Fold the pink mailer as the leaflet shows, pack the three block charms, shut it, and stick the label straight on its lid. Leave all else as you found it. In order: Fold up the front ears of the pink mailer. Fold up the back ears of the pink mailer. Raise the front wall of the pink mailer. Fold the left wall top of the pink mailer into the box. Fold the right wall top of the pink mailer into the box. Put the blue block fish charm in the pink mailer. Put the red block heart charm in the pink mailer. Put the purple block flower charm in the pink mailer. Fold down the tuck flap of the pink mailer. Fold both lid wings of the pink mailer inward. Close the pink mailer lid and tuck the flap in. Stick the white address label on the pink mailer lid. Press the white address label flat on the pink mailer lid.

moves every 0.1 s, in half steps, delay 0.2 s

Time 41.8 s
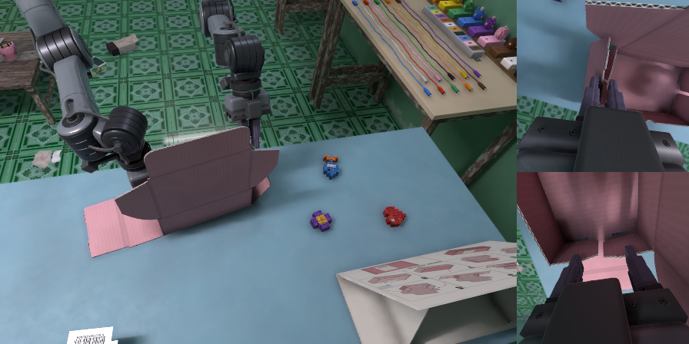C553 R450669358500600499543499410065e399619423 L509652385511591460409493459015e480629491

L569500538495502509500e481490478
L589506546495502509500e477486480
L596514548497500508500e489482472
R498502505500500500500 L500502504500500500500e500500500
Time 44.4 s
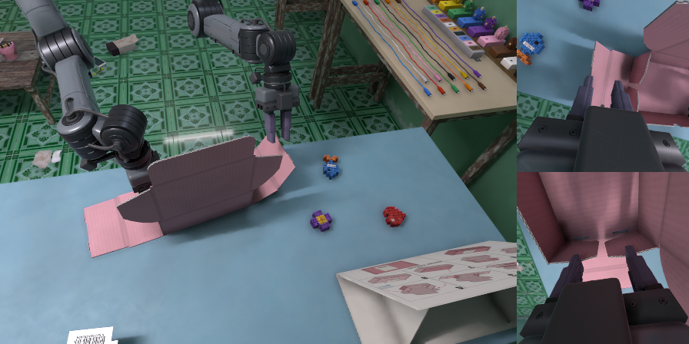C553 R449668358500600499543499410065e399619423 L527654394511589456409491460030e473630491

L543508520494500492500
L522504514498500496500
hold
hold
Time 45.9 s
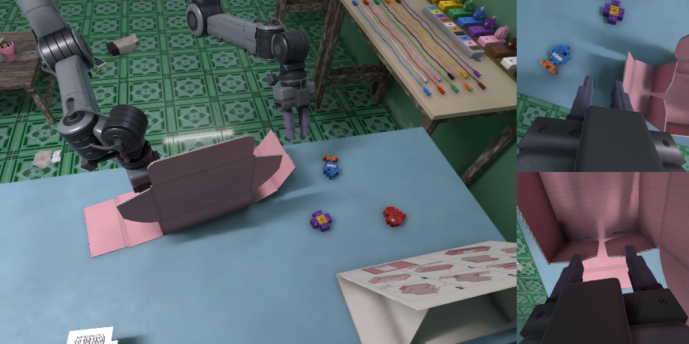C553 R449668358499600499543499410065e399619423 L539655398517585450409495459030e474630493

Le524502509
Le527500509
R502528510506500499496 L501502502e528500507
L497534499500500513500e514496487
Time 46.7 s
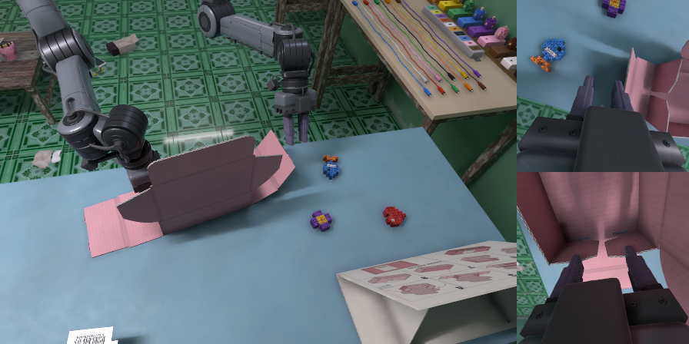C553 R449668358500600499543500410060e400619424 L537666397507587451410484459030e480630492

L443508478
L433488475
R499526507504498500497 L432470473
L425474469
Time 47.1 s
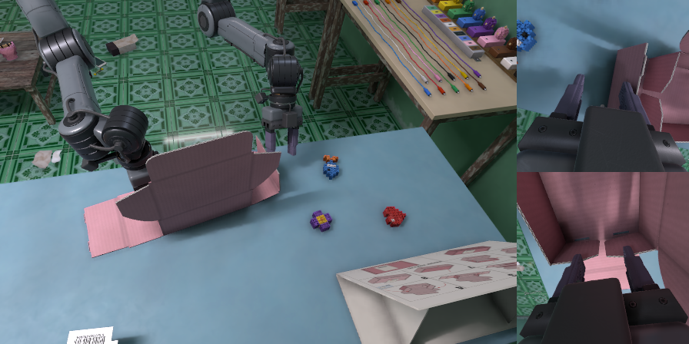C553 R449668358500600500543500410060e400619423 L526669392506587451410483459055e479631495

L420488467
L425500469
R502526508505498502497 L437510475
L451524481501500497500
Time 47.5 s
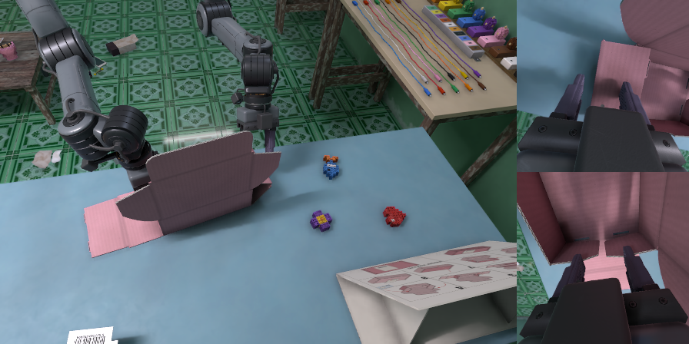C553 R449668358500600500543500410057e400619423 L510665385506587451410483459055e480631496

L467534487505502491500
L488542494509502482500
L504548503510500475496
R501524506503500501503 L517552512514500473500
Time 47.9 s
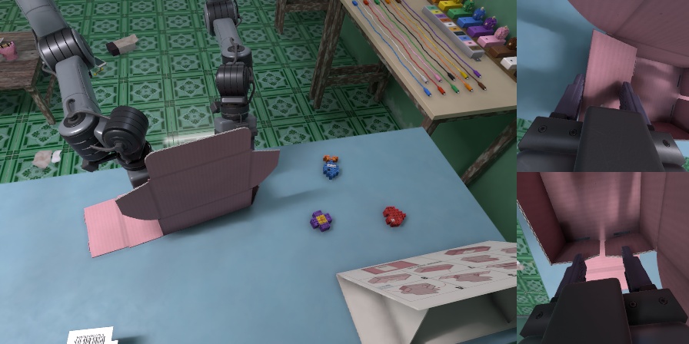C553 R449669358499600500543500410056e400619423 L500670380510588453409488459055e488630496

L526560517518500474500
L526534512513498476500
L520518510509498482500
L519512511507500488496
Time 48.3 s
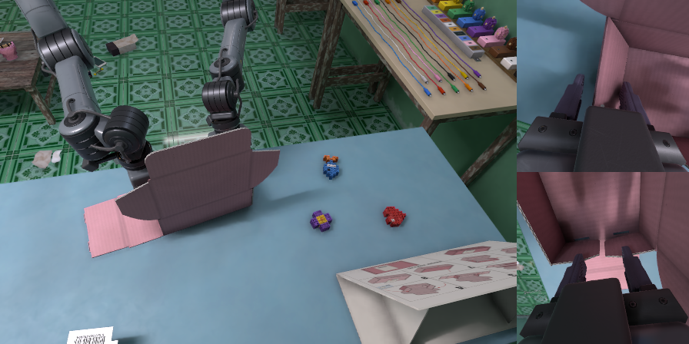C553 R449669358499600499543500410056e399619423 L502679381524589461409507460054e498627493

hold
L513504509503500496496
L511504508
L511504508504498498496
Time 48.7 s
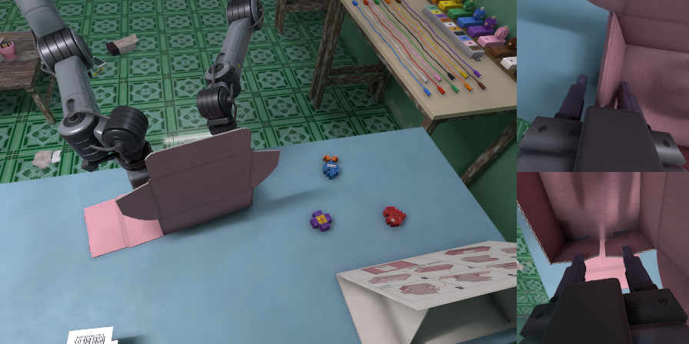C553 R449668358499600499543500410058e399619423 L504681382532588464410516460044e503625491

hold
L510502506501500497496
R501524511504500500500
R501524511 L510500506502500499496
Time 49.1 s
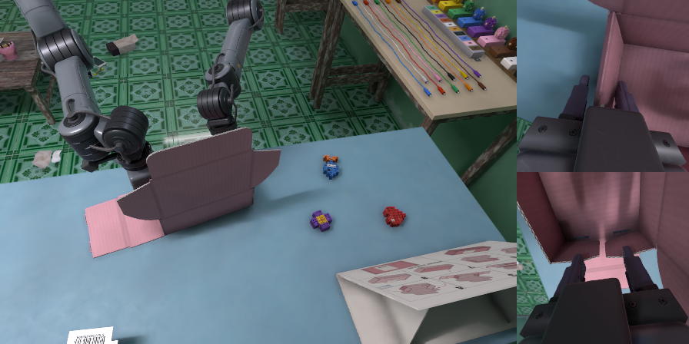C553 R449669358499600499543500410058e399619423 L504681382532588465410516459041e502625491

hold
L511500508501500497496
hold
L508500507504498498496
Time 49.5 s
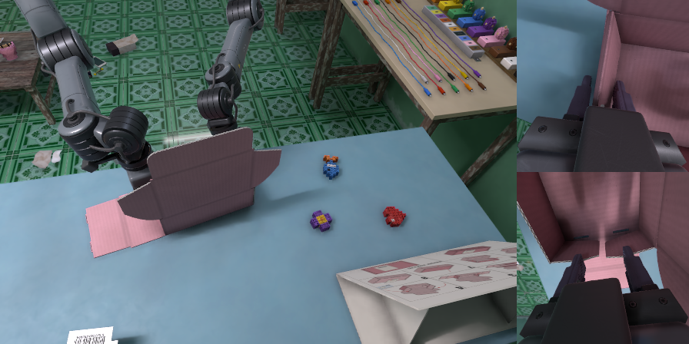C553 R449668358500600499543500410058e399619423 L504681382532588464410516460031e503625491

L508500507
L508502507501500497496
L508502507501500497500
L506502508503500496496
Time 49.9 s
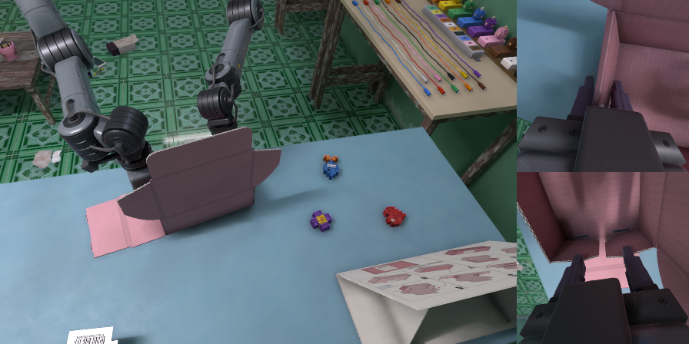C553 R449669358499600499543500410058e399619423 L504681382532588464410516460027e503625491

L505500506
L505502506503498496496
hold
hold
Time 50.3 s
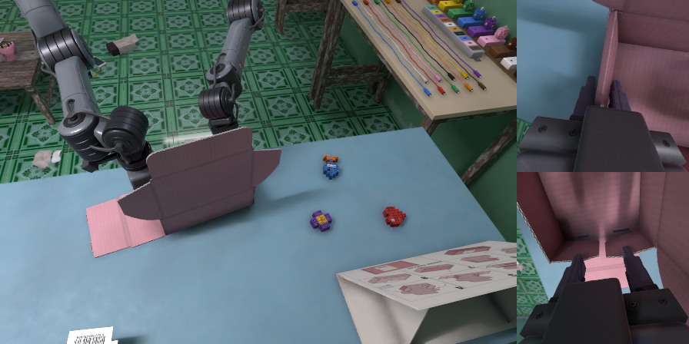C553 R449669358499600499543500410058e399619423 L505681382532588464410516460023e502625492

L503500505503500496500
hold
hold
hold
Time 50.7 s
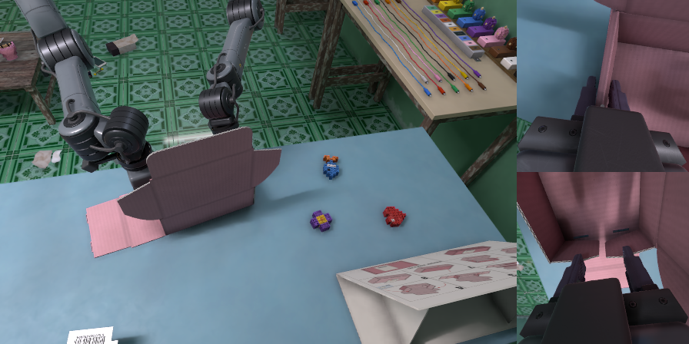C553 R449669358499600499543500410058e399619423 L505681382531588464410516460022e502625492

hold
L507516506
R501520511 L510528506
R498498510 L508534507501498497500
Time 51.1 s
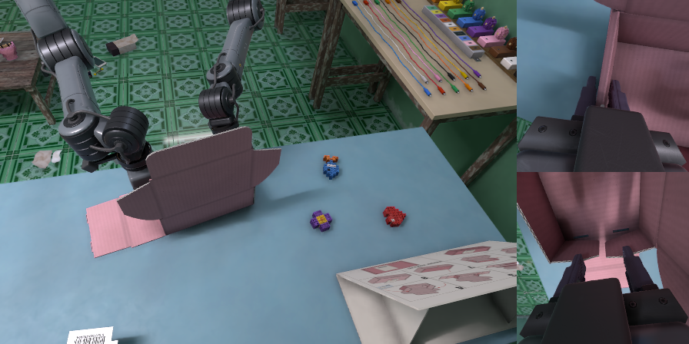C553 R449669358499600499543500410058e399619423 L505681383532588465410516460022e502625491

R495478509504502500500 L508544507
R484478499503510496500 L506542508
R469494486499522494500 L506538508503502496496
R461506483498530492500 L506538508500500496490
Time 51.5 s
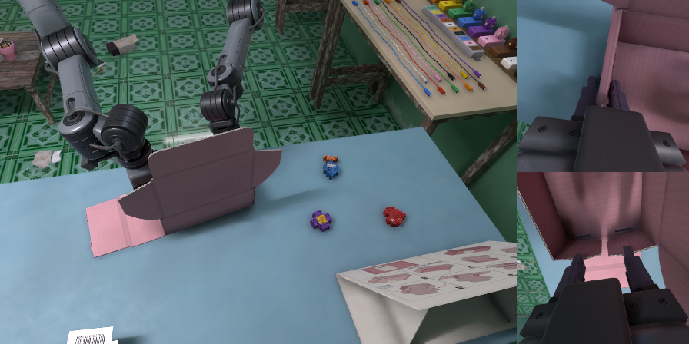C553 R449666359500600501542501409059e402619426 L505683383531588465410516459022e502625491

R462508485498534490496
R463508487498534490500 L507536506
R463508487498534490500 L507536506499504489503
R478504491499522494496 L507536506500504487500
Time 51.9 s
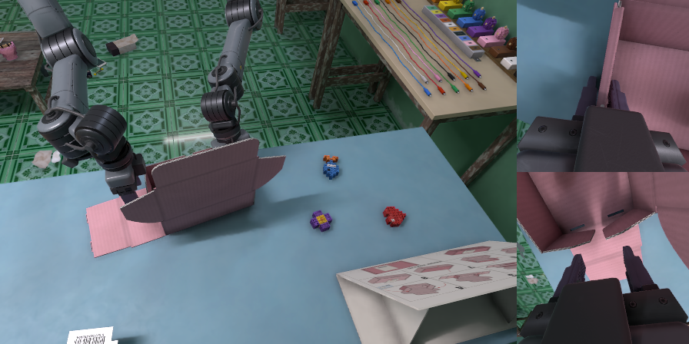C553 R441666355507600499519497402059e397622428 L505684383529589465410512458018e500626492

hold
R501500502500500500496
R501500502
hold
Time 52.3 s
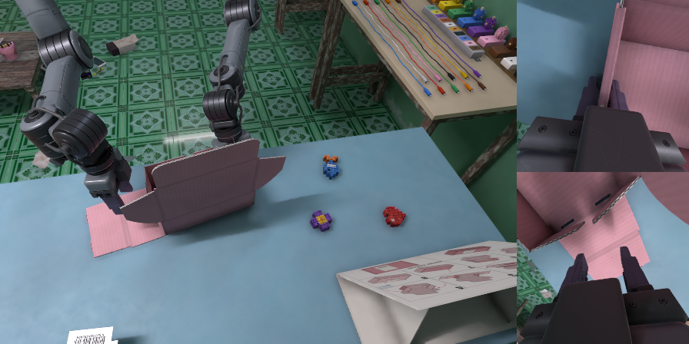C553 R437667353510599497506497400047e396623429 L505684383529589466410514459022e500625491

L497502504500500500500
hold
L499504498
R501500502500500500497
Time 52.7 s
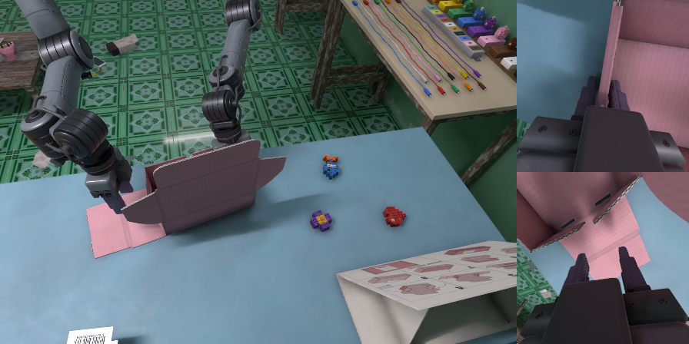C553 R437667353510599497507496400047e396624429 L505683383528591468410514459022e499626491

L499506498496500497500
R496504500499504498500 L502508499496500497500
R484506494499518494500 L505514497494500492500
R474508488498530492500 L509522500492500488500
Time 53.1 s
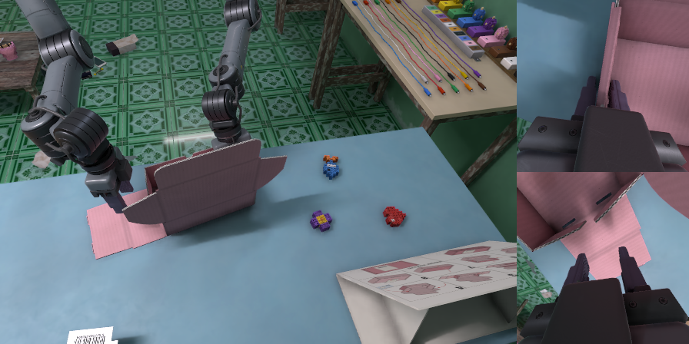C553 R437667353510599497506496400044e395624429 L505683383529590467410514459022e500626491

R470510483498536490500 L507536501494500492500
R467512482498536490500 L505546502
R465512483498536490500 L506546504498498496497
R465514483498536490500 L505542502497498495509
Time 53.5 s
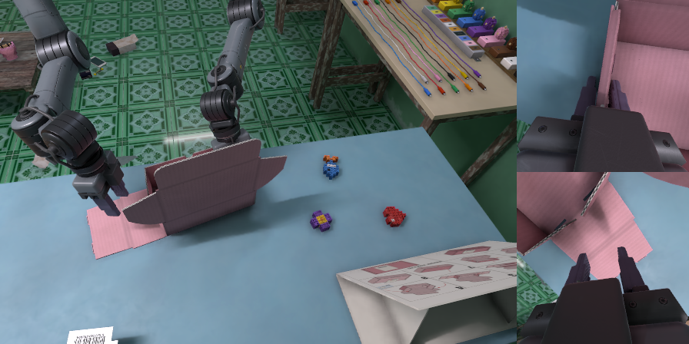C553 R432669350516598493483495402044e390626432 L506683383532588464410516459023e502624491

R512494506500486504500 L499498498499500498500
R527488516
hold
L501508502497500499490
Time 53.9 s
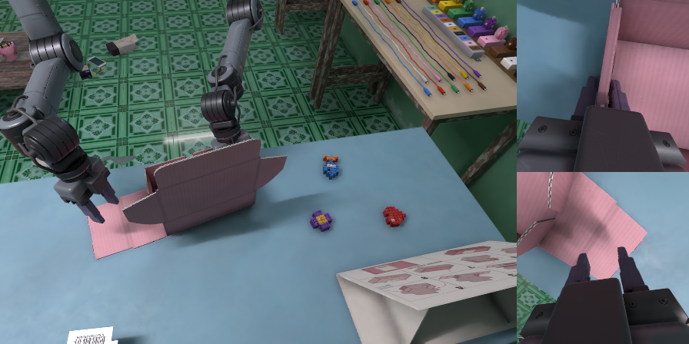C553 R430669349517598491478495403044e390626432 L505683383531589466410516459022e502625491

L496508502
R500494500 L497514504498500496500
R498480501 L496528506
R489480496501506497500 L497534508497500495500
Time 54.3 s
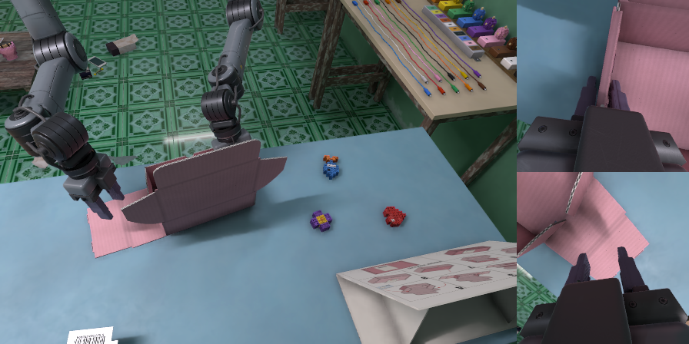C553 R431669350516598491479495402044e390626432 L506683382531588465410516459022e502625491

R475500490499518494500 L498536510502500486504
R463516487498528492500
R460524486498532492500
R464528486498534490500
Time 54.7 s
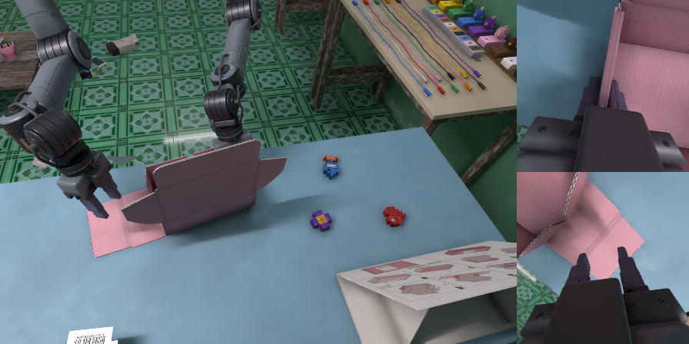C553 R428667347519598489470495405044e390627433 L506683382528588463410512459018e501626492

R466534489498536490500
R470536492498536490500 L494530507498498492500
R477538493498534490500
R483538497498534490500
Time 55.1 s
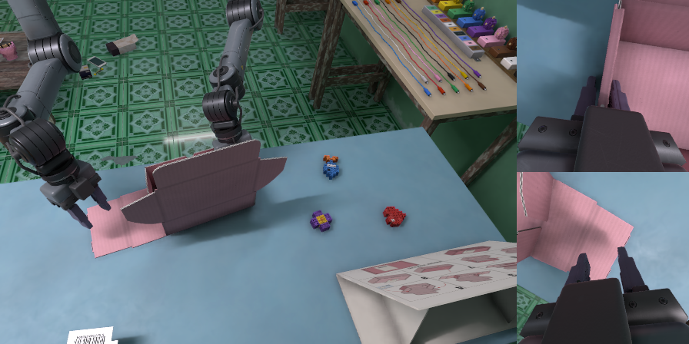C553 R421673344522596482445497416044e380630436 L506684382530589465410515460022e501625491

R487536500498536490500
R490532502498536490500
R494526501498534490500
R496522502498534490500
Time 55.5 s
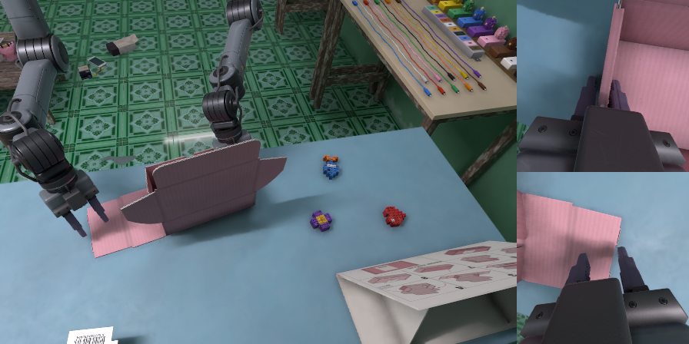C553 R418681342524594474425501434044e372631439 L506684382530589465410515460022e501625491

R495518504498534490500
R494512505498526492500
hold
R495504504500504500500
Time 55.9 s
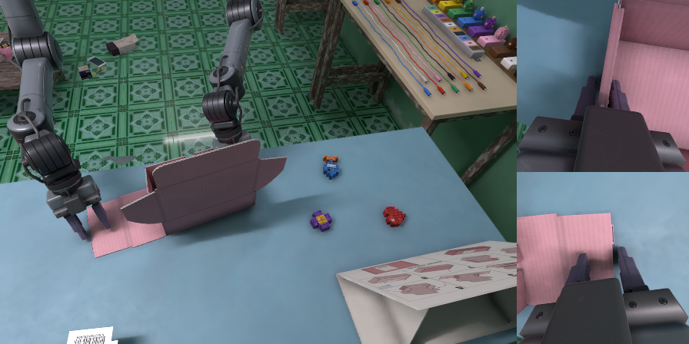C553 R418685342523592468412506453044e369632442 L506684382530589465410515460022e501625491

R495504504
hold
hold
hold
